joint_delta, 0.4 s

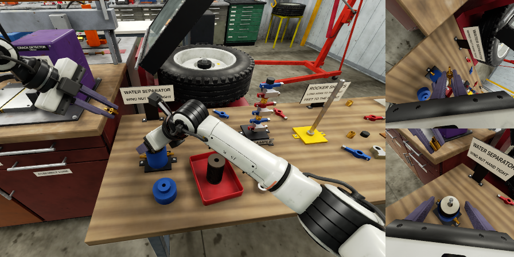R joints 62 -10 -67 71 -132 62 8, 511 259 108, 30 60 -74, 89 -45 0, 97. L joints 81 86 -72 106 -80 62 100, 506 382 213, 51 -33 -80, 83 -5 56, 20. Torso joints 349. Base. Head 15 41. Camera 151 22 526, 72 20 -66, 26 -96 0

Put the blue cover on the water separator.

R508531510566506537523500 L500500500501500500500480 B500500500 E499500
